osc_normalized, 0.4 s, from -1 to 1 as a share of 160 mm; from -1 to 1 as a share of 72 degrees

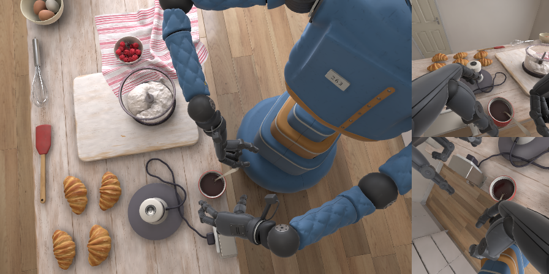R 404 -129 155, -39 85 -35, 62 -4 -78, 24, tips 17 17 124, 26 70 125, 6 43 75, -13 41 67. L 559 -113 177, -35 -39 -85, -75 67 0, 96, tips 17 13 122, 29 -106 123, 6 -107 125, -13 -40 67. Camera 620 -127 1131, -19 -14 -97, -58 81 0

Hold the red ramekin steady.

[0.010, -0.025, -0.005, 0.117, 0.298, -0.341, 0.66, 0.000, 0.011, -0.003, -0.001, -0.021, -0.002, 0.000, 0.000, 0.000, 0.000, 0.000, 0.000, 0.000, 0.000, 0.000, 0.000, 0.000, 0.000, -1.00, 0.000, 0.000, 0.000, 0.000, 0.000, 0.000, 0.000, 0.000, 0.000, 0.000, 0.000, 0.000]
